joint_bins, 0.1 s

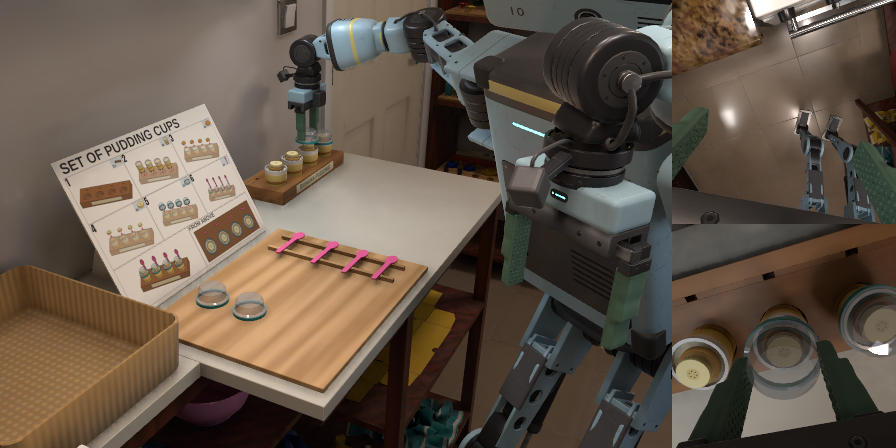R joints 81 113 -86 65 108 -76 10, 122 -819 976, -2 -1 -100, -86 -51 2, 49. L joints -16 140 40 80 129 -91 22, 507 362 1225, 0 0 -100, 0 -100 0, 110. Torso joints 464. Base. Camera 970 736 1560, -47 -77 -43, -86 51 2

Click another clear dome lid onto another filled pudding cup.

129 132 124 137 126 138 132 105 128 128 128 128 128 128 128 255 128 128 128 128
